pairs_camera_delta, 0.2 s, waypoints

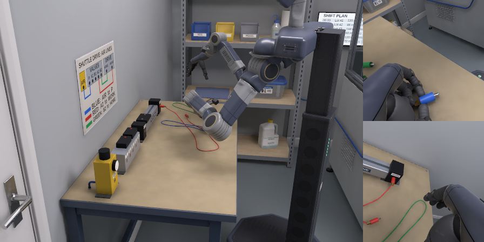R 84 -244 1903, 0 92 38, -85 -20 49, 96, tips 15 -12 123, 21 106 124, 4 106 125, -13 107 122, -28 104 102. L 180 58 1770, 29 95 14, -50 28 -82, 3, tips 16 -34 105, 19 -61 108, 7 -44 68, -10 -40 60, -22 -40 54. Base. Camera 725, 0 -92 -38

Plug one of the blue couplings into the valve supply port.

R: position x=+0 y=+0 z=+0 | L: position x=+0 y=-1 z=-1 grip=-1 thumb thumb_x=+0 thumb_y=+0 thumb_z=+0 index index_x=+0 index_y=+1 index_z=+0 middle middle_x=+0 middle_y=+0 middle_z=+0 ring ring_x=+0 ring_y=+0 ring_z=+0 little little_x=+0 little_y=+0 little_z=+0 | base forward=+0 left=+0 turn_left=+0.0
